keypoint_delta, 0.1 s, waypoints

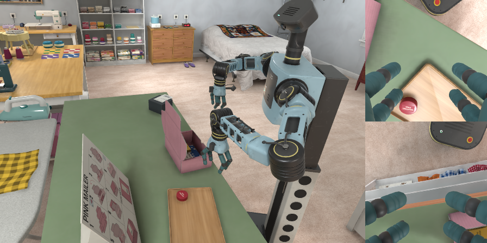R 214 625 1284, 0 100 0, 13 0 -99, 37, tips 18 -27 111, 19 27 111, -19 26 111, -19 -26 111. L 161 671 844, 0 100 0, 72 1 -69, 59, tips 19 38 131, 19 -37 131, -19 -38 131, -19 38 131. Base. Camera 1655, 2 49 87, 100 -4 0

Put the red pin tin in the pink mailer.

R499500500501500502501501501t500500500i500500500m500500499r500500500 L476508463512500503492501494t500501500i500500500r500500500 B500500500
